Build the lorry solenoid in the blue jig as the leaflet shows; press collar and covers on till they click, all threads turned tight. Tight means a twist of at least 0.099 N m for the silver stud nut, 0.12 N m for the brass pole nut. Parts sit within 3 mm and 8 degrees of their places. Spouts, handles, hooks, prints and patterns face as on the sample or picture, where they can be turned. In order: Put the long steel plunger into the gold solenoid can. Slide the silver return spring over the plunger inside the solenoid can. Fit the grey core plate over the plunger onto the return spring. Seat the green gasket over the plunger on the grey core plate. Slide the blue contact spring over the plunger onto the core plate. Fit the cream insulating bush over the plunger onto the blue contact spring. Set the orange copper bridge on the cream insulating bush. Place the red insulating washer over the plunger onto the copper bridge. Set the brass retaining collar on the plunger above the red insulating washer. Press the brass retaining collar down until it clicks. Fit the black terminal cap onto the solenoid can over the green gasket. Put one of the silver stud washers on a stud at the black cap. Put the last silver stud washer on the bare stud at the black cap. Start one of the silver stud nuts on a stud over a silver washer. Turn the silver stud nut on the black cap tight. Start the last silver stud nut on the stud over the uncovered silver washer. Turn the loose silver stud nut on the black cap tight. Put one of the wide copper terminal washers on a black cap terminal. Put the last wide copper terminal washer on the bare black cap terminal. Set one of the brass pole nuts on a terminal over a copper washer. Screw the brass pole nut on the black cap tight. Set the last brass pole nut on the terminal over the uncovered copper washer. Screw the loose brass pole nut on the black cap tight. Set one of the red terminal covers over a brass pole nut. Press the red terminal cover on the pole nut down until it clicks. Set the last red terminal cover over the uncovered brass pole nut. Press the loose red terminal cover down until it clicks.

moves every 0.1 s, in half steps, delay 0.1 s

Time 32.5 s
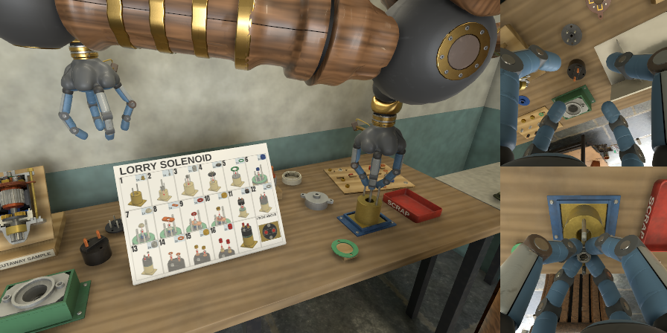C525 R589607435500600500591500458013t500484679i517500679m500517679r483500678e677514486 L399559430500600500579500562083t500552679i551500679m500449679r449500679e441491334

R502508499
R503516497
R503524497
R502532499
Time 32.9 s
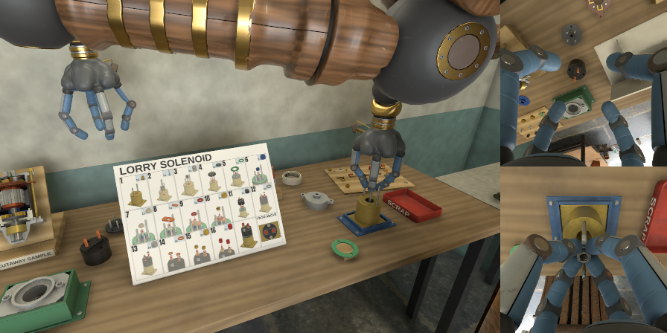C525 R589610434500600500591500458013t500484679i517500679m500517679r483500678e676516486 L399559430500600500579500562083t500552679i551500679m500449679r449500679e441491334

R502534501
R502530499
R502520499
R502512499
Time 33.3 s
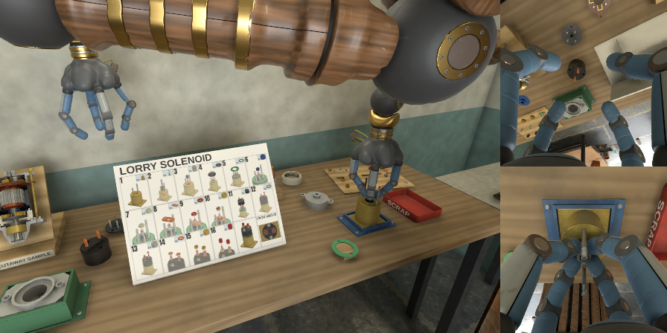C525 R589617434500600500591500458013t500484679i517500679m500517679r483500678e676520485 L399559431500600500579500562083t500552679i551500679m500449679r449500679e441491334

R502506499
hold
hold
Rt500508496i489500494m500488494r510500495 L501516498500498500500
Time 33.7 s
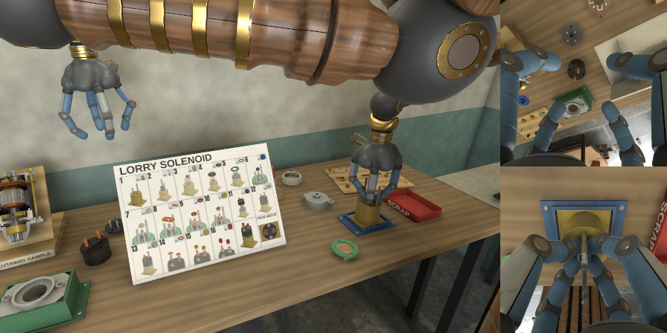C525 R589618434500600500591500458013t500484679i517500679m500517679r483500678e676521485 L399559430500600500579500562083t500552679i551500679m500449679r449500679e441491334

R502496499t500503498i496500498m500496498r503500498 L496538499500494500500
R502482499t500499500i501500500m500501500r499500500 L492564500500490500500
R502462499t500499500i501500500m500501500r499500500 L489582501500488500500
R502434499t500498500i502500500m500502500r499500500 L487600502499484502500
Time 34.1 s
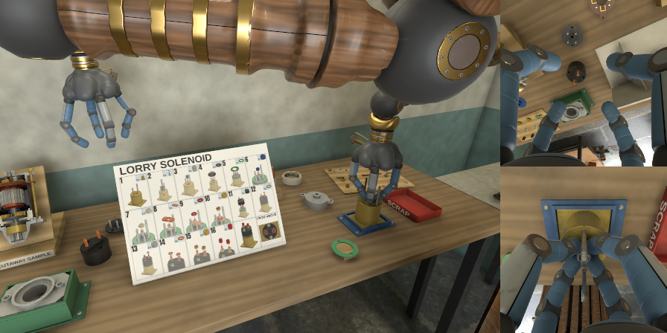C525 R589615434500600500591500458016t500483679i518500679m500519680r482500679e676518486 L397570431501600500575500566083t500552679i551500679m500449679r449500679e441498336

R508416502t500498499i502500499m500502499r498500499 L485610502499482502500
R533418524t500495499i505500499m500504499r495500499 L485616500502482501500
R561432549t500498500i502500500m500502500r498500500 L484616499502482501500
R584456568t500493500i507500500m500506500r493500500 L485614502501484502500
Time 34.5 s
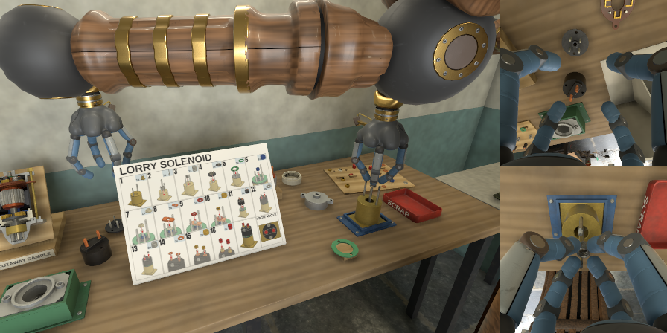C525 R593599438500600500591500458023t500479678i521500678m500521679r479500678e687506485 L393595431501600500566499575083t500552679i551500679m500449679r449500679e440511340

R598476578t500489500i511500500m500510500r489500501 L487610502501484502500
R603486584t500485500i515500500m500515500r484500501 L487598501501484502500
R603488582t500483500i518500500m500518500r481500500 L487580501501488502500
R601490581t500482500i519500500m500519500r481500500e611484441 L490558497499492502500
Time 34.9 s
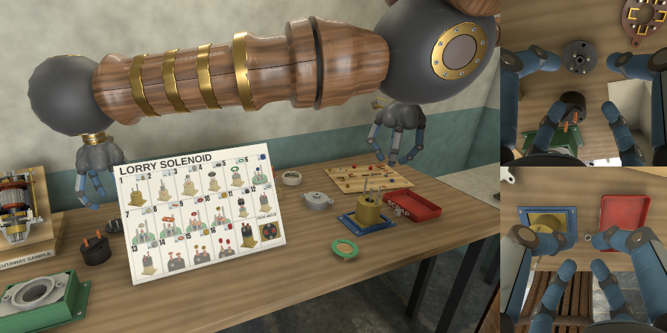C525 R614594455499600500591500458047t500466679i533500678m500532679r467500679e717498474 L390618432501600500556499583083t500552679i551500679m500449679r449500679e442523345

R598492580t500485500i516500500m500516500r484500500 L494538498499494502500
R588492571r490500500 L500516500
R574492559 L502502499
R554494543
